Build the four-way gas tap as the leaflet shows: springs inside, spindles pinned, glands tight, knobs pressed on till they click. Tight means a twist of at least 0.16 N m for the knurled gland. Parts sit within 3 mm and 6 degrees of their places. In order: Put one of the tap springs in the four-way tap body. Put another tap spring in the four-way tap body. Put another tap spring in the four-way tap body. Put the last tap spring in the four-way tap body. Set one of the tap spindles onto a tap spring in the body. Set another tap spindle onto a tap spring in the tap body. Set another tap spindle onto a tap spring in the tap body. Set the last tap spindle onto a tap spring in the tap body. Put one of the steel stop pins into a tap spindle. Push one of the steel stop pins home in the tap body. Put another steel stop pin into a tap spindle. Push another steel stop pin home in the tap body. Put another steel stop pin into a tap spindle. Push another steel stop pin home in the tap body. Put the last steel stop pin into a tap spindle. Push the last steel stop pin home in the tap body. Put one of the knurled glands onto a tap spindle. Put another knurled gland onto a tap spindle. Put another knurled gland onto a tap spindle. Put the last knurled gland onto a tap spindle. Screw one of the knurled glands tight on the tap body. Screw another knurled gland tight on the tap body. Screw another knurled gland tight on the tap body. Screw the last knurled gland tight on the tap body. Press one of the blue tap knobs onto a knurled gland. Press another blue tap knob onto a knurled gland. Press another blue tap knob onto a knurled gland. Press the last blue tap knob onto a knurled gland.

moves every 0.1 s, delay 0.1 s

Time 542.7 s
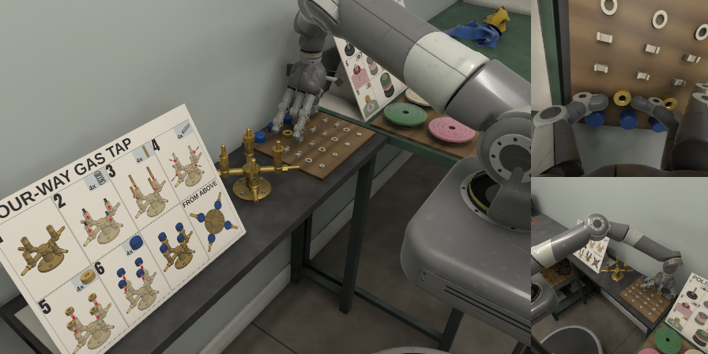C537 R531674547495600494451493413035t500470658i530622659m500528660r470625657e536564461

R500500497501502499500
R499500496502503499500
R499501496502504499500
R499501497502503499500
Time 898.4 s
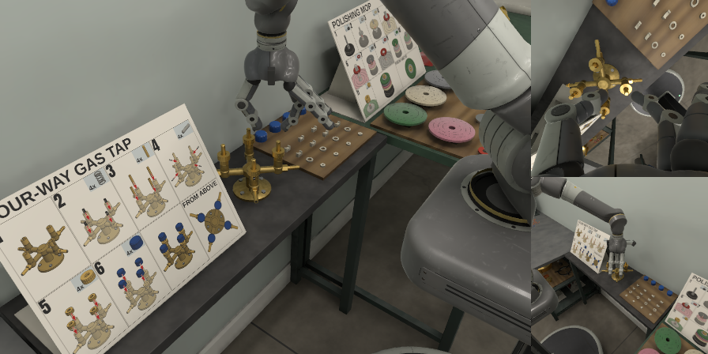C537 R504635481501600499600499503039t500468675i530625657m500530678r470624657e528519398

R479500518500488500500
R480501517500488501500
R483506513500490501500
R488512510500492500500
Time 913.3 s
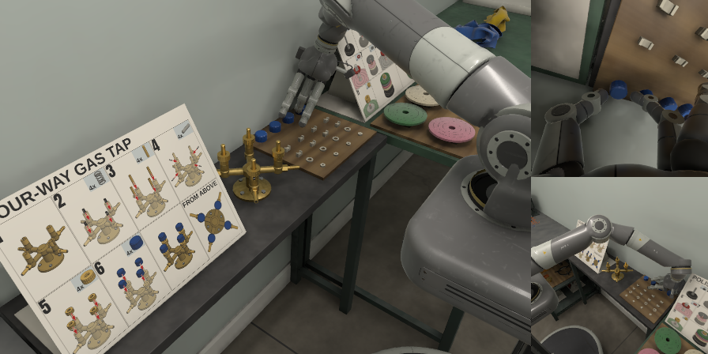C537 R530668561470595506470496405038t500468675i530625657m500529678r470625657e543563466

R500504500
R500505499
R500505499
R500504500
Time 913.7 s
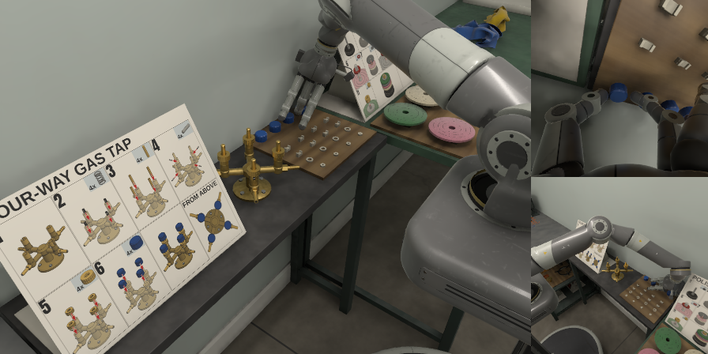C537 R530670561470595506470496405038t500468675i530625657m500529678r470625657e543564467

R500503500
R500500500t500500501
hold
hold
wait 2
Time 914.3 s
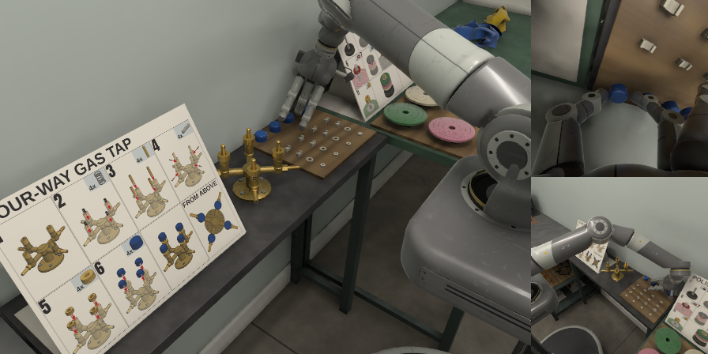C537 R530670561470595506470497405037t500468676i530625657m500529678r470625657e543564467

Rt500499500
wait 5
R500501500
Rt500504500m500497500
R500502500t500505500m500496500
Rm500496500
Rt500505500m500496500
Rt500505500m500496500
Rt500501500m500499500
Rt500504498i500498502m500495498r500498502
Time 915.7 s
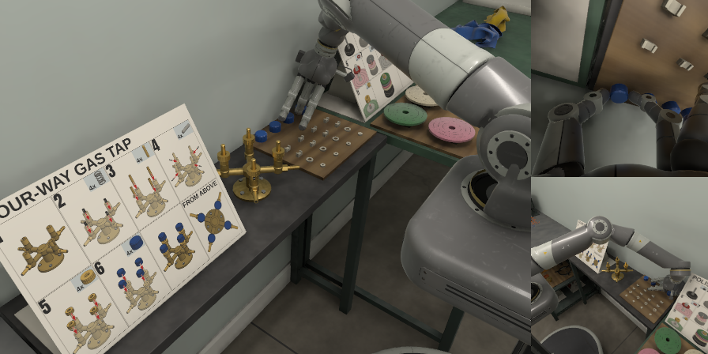C537 R530670561470595507470497405032t500471677i530625657m500526678r470625657e543564467

Rt500508497i500493506m500490496r500493506
Rt500510497m500487496
Ri500492506m500489497r500492506
Ri500492506r500492506
Ri500492506r500492506
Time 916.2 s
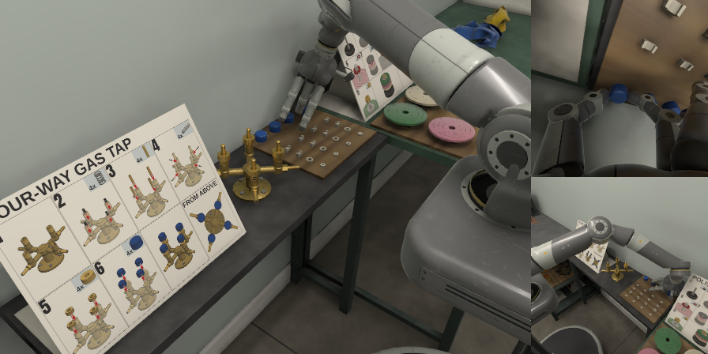C537 R530670561470595507470497405029t500471676i530617663m500524677r470617663e543564467

Ri500492505m500489497r500492505
Ri500492505r500492505
Ri500492505r500492505
Ri500492505r500492505
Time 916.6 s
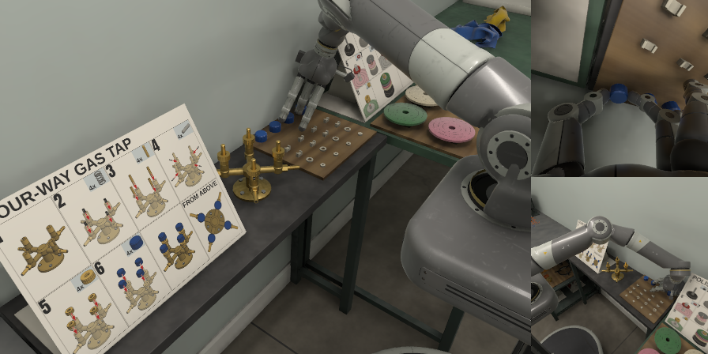C537 R530670561470595507470497405029t500471676i530607670m500524677r470607670e543564467

R499499499i500492505r500492505
R499497498i500494503r500493504
R500494499t500508498m500491497
R501493500t500505499m500495499
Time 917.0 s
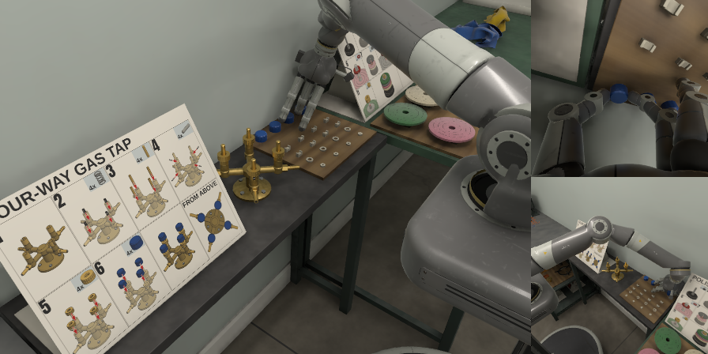C537 R530670561470595506470497405029t500472676i530598675m500524678r470599675e543563466

R501495500t500504499i500501499m500496499r500501499
Ri500504498r500504498
Ri500505497r500505497
Ri500505497m500494498r500505497
